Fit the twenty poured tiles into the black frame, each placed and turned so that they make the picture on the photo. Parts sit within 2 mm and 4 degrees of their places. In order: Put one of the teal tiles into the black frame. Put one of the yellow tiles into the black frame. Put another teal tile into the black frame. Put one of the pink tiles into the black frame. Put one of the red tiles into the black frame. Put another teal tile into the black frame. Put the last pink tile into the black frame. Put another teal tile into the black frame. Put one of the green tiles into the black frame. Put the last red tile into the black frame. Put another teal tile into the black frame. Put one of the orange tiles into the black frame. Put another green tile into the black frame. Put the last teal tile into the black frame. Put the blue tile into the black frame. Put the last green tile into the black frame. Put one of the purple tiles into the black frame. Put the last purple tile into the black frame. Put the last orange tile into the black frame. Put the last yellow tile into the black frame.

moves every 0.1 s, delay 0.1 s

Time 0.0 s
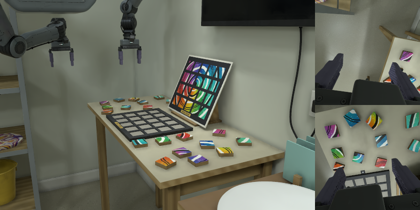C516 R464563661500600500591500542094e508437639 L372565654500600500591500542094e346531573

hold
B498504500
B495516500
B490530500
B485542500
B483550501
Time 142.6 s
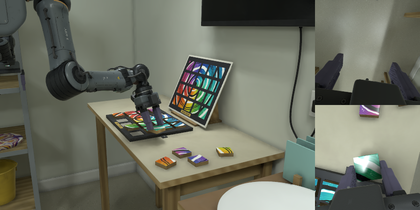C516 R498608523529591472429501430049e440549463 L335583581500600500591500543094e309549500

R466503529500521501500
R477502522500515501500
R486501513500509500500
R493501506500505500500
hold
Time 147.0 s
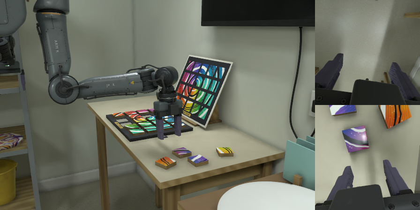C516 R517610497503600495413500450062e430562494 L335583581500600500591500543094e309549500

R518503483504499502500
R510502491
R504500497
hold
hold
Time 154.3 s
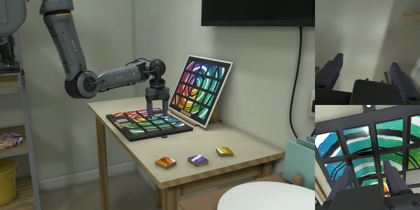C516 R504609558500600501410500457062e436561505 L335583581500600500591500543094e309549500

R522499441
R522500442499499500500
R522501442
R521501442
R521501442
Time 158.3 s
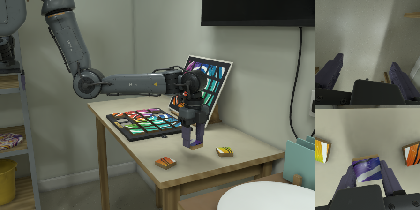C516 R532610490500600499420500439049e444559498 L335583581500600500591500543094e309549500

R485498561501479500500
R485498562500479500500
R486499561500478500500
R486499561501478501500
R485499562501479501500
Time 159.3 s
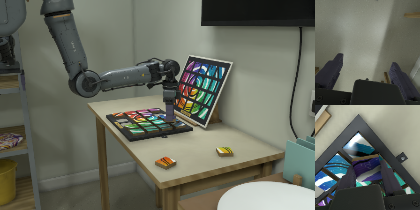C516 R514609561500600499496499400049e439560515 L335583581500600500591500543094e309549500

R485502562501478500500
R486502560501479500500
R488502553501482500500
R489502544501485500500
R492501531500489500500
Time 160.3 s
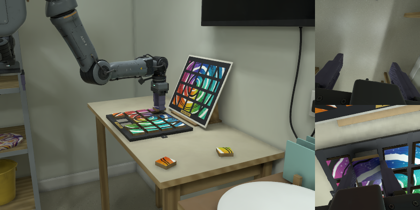C516 R504611600500600500542500409049e443554534 L335583581500600500591500543094e309549500

R500501500
R500507499500499500500
R500513499
R499514499
R500511500
R500509500
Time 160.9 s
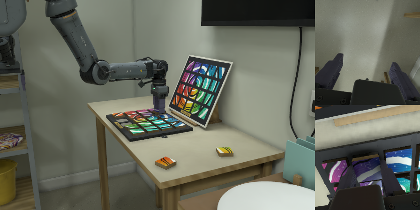C516 R504615600500600500543500410049e443554534 L335583581500600500591500543094e309549500

R500506500
R500504500
hold
hold
R500500500500500500500
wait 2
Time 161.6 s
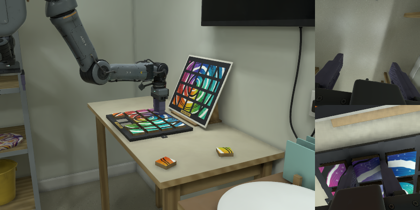C516 R504618600499600500543500410049e443554534 L335583581500600500591500543094e309549500

hold
R500500500500500500510
R500500500500500500505
hold
hold
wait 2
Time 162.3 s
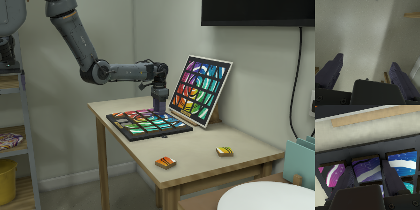C516 R504618600500600500543500410054e443554534 L335583581500600500591500543094e309549500

hold
R500493500
R500484499500501499500
R500483492500503499500
R500489482500505500508
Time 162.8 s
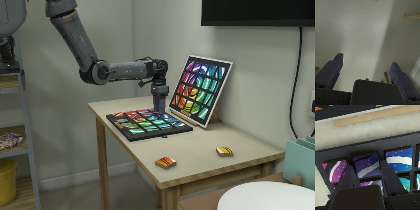C516 R504613600501600500542500409054e443554534 L335583581500600500591500543094e309549500

R501493468500508501500
R501495455500512501500
R501497445500515500500
R501498439499516500500
R502498437499517500500
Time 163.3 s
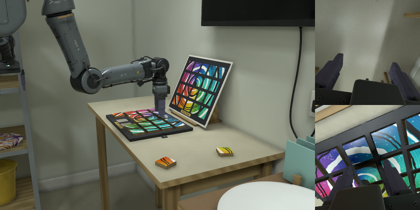C516 R505610577500600501521501402062e437560520 L335583581500600500591500543094e309549500

R503498437500517500500
R502499437500517500500
R501500436499517501500
R502500436499517501500
R502500437499517500500
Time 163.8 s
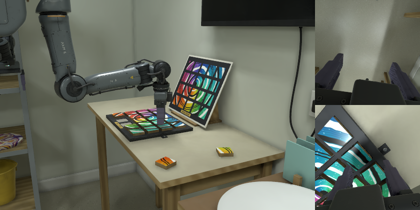C516 R506609541500600500488500401062e427563504 L335583581500600500591500543094e309549500

R501501437499517500500
R502502437500517500500
R502502437500517500500
R502502437499517500500
R502503437499517500500
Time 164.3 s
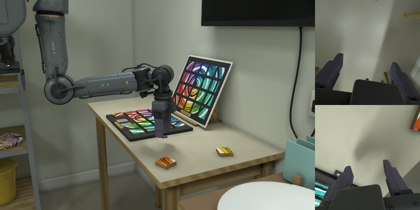C516 R508609505500600501457501410062e420563498 L335583581500600500591500543094e309549500

R502503437499517500500
R502502444499515500500
R502502452499513500500
R502502465500509500500
R501502479500506500500
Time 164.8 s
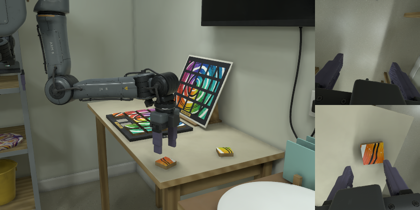C516 R509610475500600500433500426062e423563496 L335583581500600500591500543094e309549500

R500501490
hold
hold
hold
R500511502
R500521503500501500500
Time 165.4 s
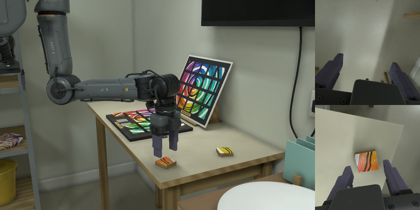C516 R509611471500600500430500428062e425563495 L335583581500600500591500543094e309549500

R500521503
R500516500500500500482
R500510499
R500504500
hold
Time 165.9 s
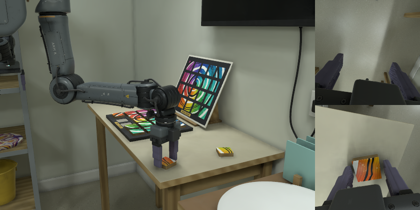C516 R509620471500600500430500429062e426563500 L335583581500600500591500543094e309549500

hold
R500500500
hold
R500500500500500500494
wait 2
R500490500
R500480502499500499500
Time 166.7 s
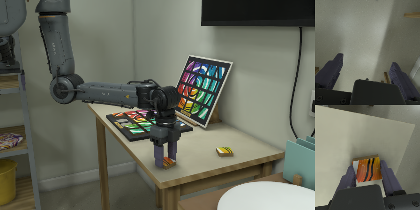C516 R509620471500600500430500429049e426563500 L335583581500600500591500543094e309549500

R500478509499501497500
R499481519499502495500
R499485533498503492500
R498489544499505491500
R497493553501505492500
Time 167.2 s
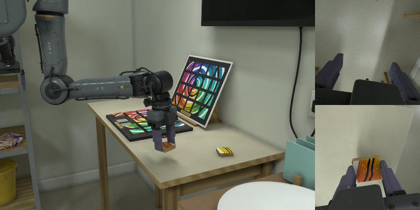C516 R509609483510599497427505431049e418563498 L335583581500600500591500543094e309549500

R496495558503505495500
R493497561504505497500
R490498560504504499500
R486499559505504500500
R484499558505504500500
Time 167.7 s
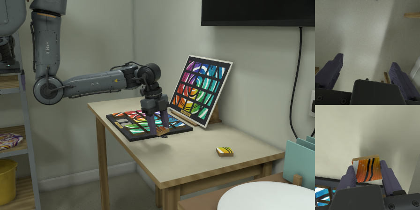C516 R504607515517599501422514439049e411563495 L335583581500600500591500543094e309549500

R480499557505504501500
R477499555505504502500
R473500554504504502500
R470501553504503502500
R467502550504503503500
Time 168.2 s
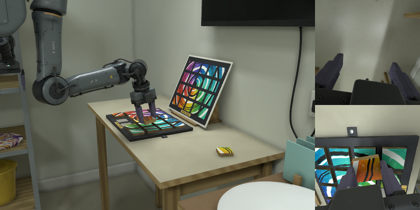C516 R489607549515599509417517447049e415562490 L335583581500600500591500543094e309549500

R464502549503504504500
R462503546501505505500
R460504544499505506500
R463505538496504507500
R469505531494504507500
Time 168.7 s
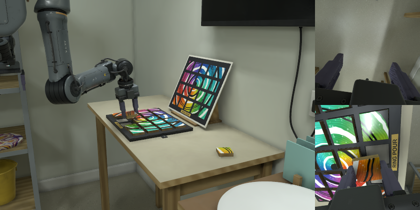C516 R469609571507599508411510455049e424562492 L335583581500600500591500543094e309549500

R479503521495503506500
R487502513496501504500
R494502505
R499500501499500501500
R501500500
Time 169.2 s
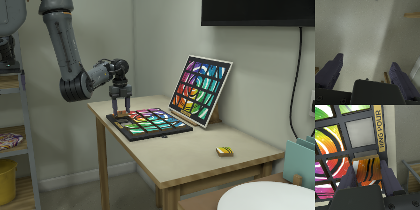C516 R460611580501600500410500457049e433562500 L335583581500600500591500543094e309549500

hold
R500501500
R500507500
R501512501
R500513501
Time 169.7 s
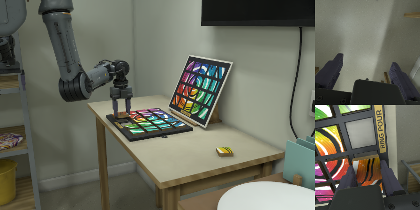C516 R461614580500600500410500457049e431562502 L335583581500600500591500543094e309549500

R500511500
R500509499
R500507500
hold
R500502500
